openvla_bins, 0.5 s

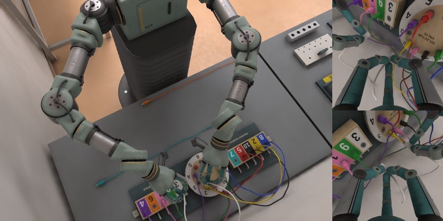R 54 288 834, 64 59 50, 57 7 -82, 7, tips 0 -17 147, 9 2 144, -8 2 144. L 147 251 849, -18 91 38, 15 -36 92, 7, tips 0 16 147, 9 -2 143, -9 -1 143. Base. Camera 1868, 0 -35 -94

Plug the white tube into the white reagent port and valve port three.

126 133 154 128 129 128 0 128 128 128 128 128 128 128 128 128 125 133 154 128 128 128 0 128 128 128 128 128 128 128 128 128 128 128 128
